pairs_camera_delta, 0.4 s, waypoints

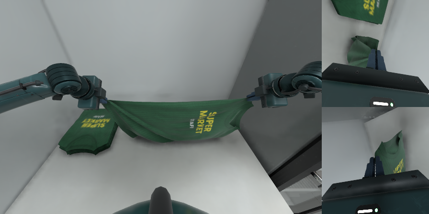R 379 -39 505, 0 17 99, 0 99 -17, 4. L -241 -28 506, 0 20 98, 0 -98 20, 3. Base. Head 0 38. Camera 1433, 0 -79 -62

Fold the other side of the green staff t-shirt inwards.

R: position x=+0 y=+0 z=+0 grip=+2 | L: position x=+0 y=+0 z=+0 rotation rx=+0.0 ry=-0.1 rz=+0.0 grip=-3 | base forward=+0 left=+0 turn_left=+0.0
